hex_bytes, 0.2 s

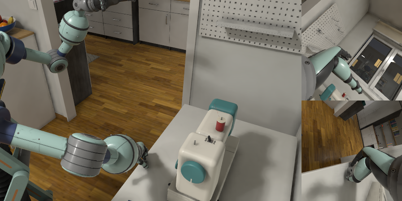R -26 867 787, 46 88 9, -21 2 98, 18, tips 15 24 124, 15 69 125, 6 43 74, -10 40 66. L -125 249 1010, 42 2 -91, -84 38 -38, 96, tips 15 12 123, 21 -106 124, 4 -106 125, -13 -107 122. Camera 881, 0 57 82, 100 0 0

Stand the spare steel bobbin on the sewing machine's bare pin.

800800800800800800DAC7FD8377FF8047CA7FE800800800800800800800800800800800800000800800800800800800800800800800800800
